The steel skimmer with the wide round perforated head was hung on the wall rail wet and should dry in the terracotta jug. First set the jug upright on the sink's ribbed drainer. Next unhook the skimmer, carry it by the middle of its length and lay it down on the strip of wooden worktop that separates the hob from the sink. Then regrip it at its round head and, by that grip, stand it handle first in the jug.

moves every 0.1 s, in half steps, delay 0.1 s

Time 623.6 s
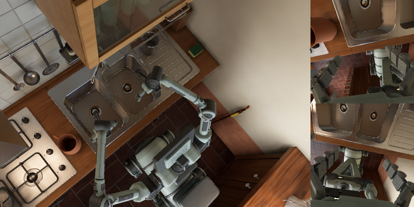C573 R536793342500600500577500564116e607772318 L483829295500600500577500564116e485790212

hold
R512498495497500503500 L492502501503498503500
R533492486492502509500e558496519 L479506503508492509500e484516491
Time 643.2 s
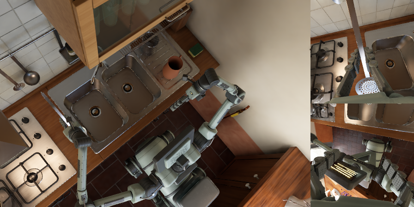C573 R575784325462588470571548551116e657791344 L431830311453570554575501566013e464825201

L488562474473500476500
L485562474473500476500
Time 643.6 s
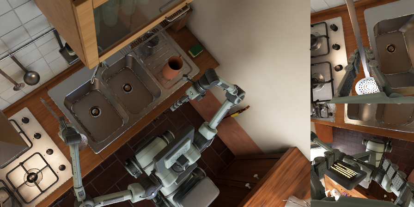C573 R575784325462588470571548551116e657791344 L428844305467587537576501565013e463825205

L488562474473500476500e496498529
L487564475473500476500e497498531
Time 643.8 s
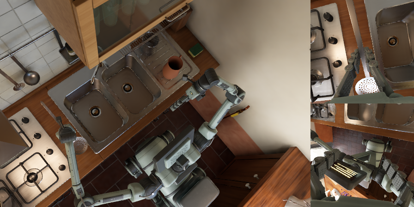C573 R575784325462588470571548551116e657791344 L427851302475593528576500565013e463826208

L487568475473500476500
L491576479479502482500
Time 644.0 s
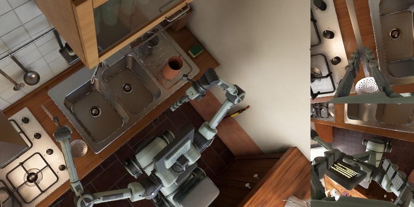C573 R575784325462588470571548551116e657791344 L425858299484597518576500565013e462826211

L493578486485500487500
L497564492
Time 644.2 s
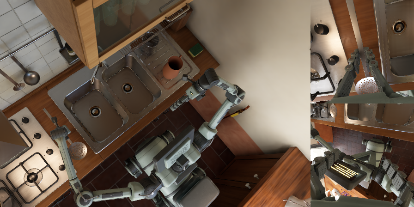C573 R575784325462588470571548551116e658791344 L424867297491599511576500564013e461828214

L500544497497500497500
L501522498
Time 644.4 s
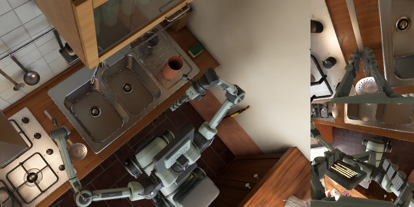C573 R575784325462588470571548551116e658791344 L424874297492599509576500565013e461830214

L500506500
hold
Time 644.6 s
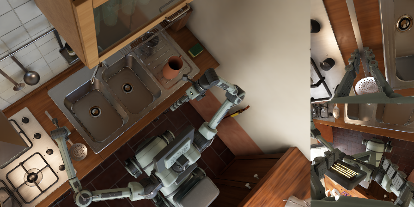C573 R575784325462588470571548551116e658791344 L424875296493599509576500565013e460832214

hold
L500510500
L500522500
